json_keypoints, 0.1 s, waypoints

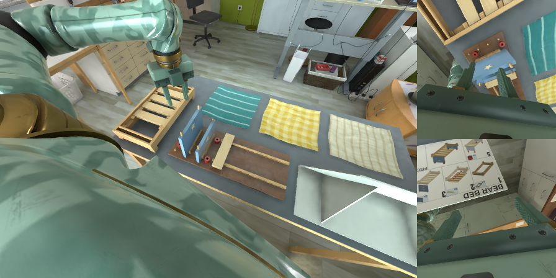R 478 -427 385, -20 -28 -94, 32 -93 20, 110. L 337 351 218, -1 -1 -100, 90 -43 0, 45. Base. Head 37 56. Camera 97 43 544, 44 34 -83, 60 -80 0
{"right": {"points": [502.1, -393.8, 497.9, 457.7, -366.7, 371.7, 498.9, -487.1, 398.3]}, "left": {"points": [337.3, 351.9, 337.9, 365.9, 337.1, 217.8, 307.3, 364.8, 217.9]}, "base": [0.0, 0.0, 0.000], "head": [0.649, 0.981]}

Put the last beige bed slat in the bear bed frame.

{"right": {"points": [501.8, -393.6, 498.4, 456.3, -366.6, 372.6, 499.5, -486.5, 398.4]}, "left": {"points": [343.8, 319.9, 339.6, 370.2, 300.8, 219.7, 316.1, 336.6, 219.6]}, "base": [0.1, 0.2, 0.000], "head": [0.646, 0.982]}
